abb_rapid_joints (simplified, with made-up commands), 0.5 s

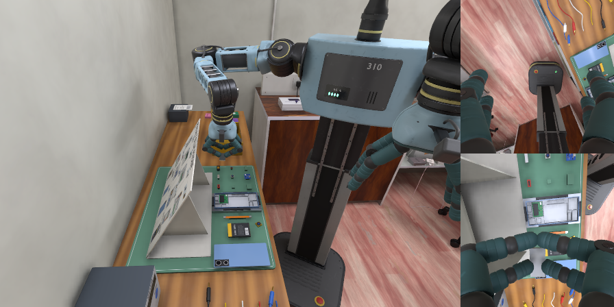R joints 42 83 -49 131 -96 96 110, 327 -322 237, -13 -6 -99, -43 90 0, 0, tips 19 -6 109, 19 7 109, -19 12 110, -19 -12 110. L joints 113 21 -98 68 -70 98 -43, 544 109 431, 0 0 -100, 0 -100 0, 112, tips 19 66 131, 19 -66 131, -19 -66 131, -19 66 131. Torso joints 857. Base. Camera 922 7 676, -75 -38 -54, -46 89 2
T_ROB_R: MoveAbsJ [41.9,82.9,-49.4,130.5,-96.0,95.8,110.4], v10, fine, tool0;
T_ROB_R: g_MoveTo 0.0;
T_ROB_R: Set_thumb [18.6,-6.4,108.7];
T_ROB_R: Set_index [18.6,6.7,108.5];
T_ROB_R: Set_middle [-18.6,12.2,110.1];
T_ROB_R: Set_ring [-18.6,-11.8,109.9];
T_ROB_L: MoveAbsJ [112.9,21.4,-98.2,68.4,-70.4,98.2,-43.0], v10, fine, tool0;
T_ROB_L: g_MoveTo 111.7;
T_ROB_L: Set_thumb [18.6,66.1,131.0];
T_ROB_L: Set_index [18.6,-66.1,131.0];
T_ROB_L: Set_middle [-18.6,-66.1,131.0];
T_ROB_L: Set_ring [-18.6,66.1,131.0];
Set_torso [857.3];
Set_base [0.0,0.0,0.0];

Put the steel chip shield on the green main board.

T_ROB_R: MoveAbsJ [28.9,79.6,-59.8,125.2,-113.8,79.3,107.4], v300, fine, tool0;
T_ROB_R: Set_thumb [18.5,-5.1,107.6];
T_ROB_R: Set_index [18.6,4.7,106.9];
T_ROB_R: Set_middle [-18.6,7.1,107.1];
T_ROB_R: Set_ring [-18.6,-7.0,107.1];
T_ROB_L: MoveAbsJ [112.9,21.3,-98.2,68.3,-70.4,98.2,-43.1], v10, fine, tool0;
Set_base [0.0,0.2,0.0];
